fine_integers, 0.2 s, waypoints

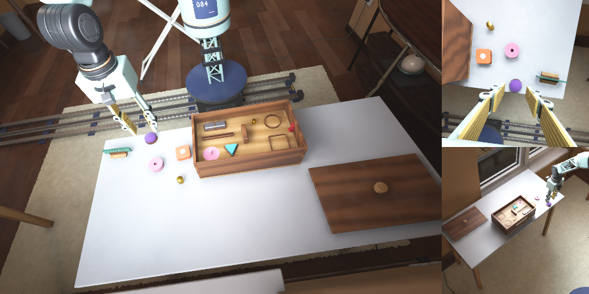R 868 -293 821, 0 1 -100, -2 -100 -1, 62. Camera 1353 -27 1363, -54 -2 -84, 13 99 -10
86791,-29275,82115,-31280,354,79,6199

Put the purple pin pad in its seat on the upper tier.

86816,-29204,81318,-31425,300,-13,6199
